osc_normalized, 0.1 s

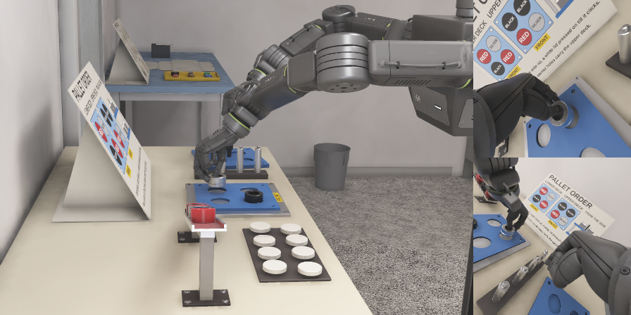R 522 -222 127, 15 23 -96, 93 30 22, 0, tips 17 37 67, 14 40 105, 5 37 62, -8 34 56, -19 32 50. L 594 -48 47, 0 1 -100, -100 -1 0, 2, tips 12 -31 104, 20 -46 106, 5 -46 105, -9 -35 47, -18 -35 43. Camera 706 1355 476, -12 -96 -26, -99 11 3

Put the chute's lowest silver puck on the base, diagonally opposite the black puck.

[0.000, 0.000, 0.000, 0.000, 0.000, 0.000, 1.00, 0.000, 0.000, 0.000, 0.000, 0.000, 0.000, 0.000, 0.000, 0.000, 0.000, 0.000, 0.000, 0.000, 0.000, 0.000, 0.000, 0.000, 0.000, 0.000, 0.000, 0.000, 1.00, 0.000, 0.000, 0.000, 0.000, 0.000, 0.000, 0.000, 0.000, 0.000, 0.000, 0.000, 0.000, 0.000, 0.000, 0.000]
